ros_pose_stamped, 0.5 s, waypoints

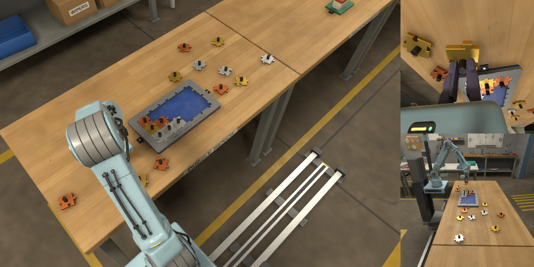R 490 -122 89, -1 0 -100, 100 -3 -1, 13. Base. Camera -115 69 1060, 39 -38 -84, -69 -72 1
pose: {position: {x: 0.4903, y: -0.1218, z: 0.0892}, orientation: {x: -0.717, y: -0.697, z: 0.004, w: 0.001}}
gripper: {position: 0.0132}
base: {forward: 0.0000, left: 0.0000, turn_left: 0.000}

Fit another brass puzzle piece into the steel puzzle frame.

pose: {position: {x: 0.5010, y: -0.2212, z: 0.0891}, orientation: {x: -0.877, y: -0.481, z: 0.007, w: 0.000}}
gripper: {position: 0.0003}
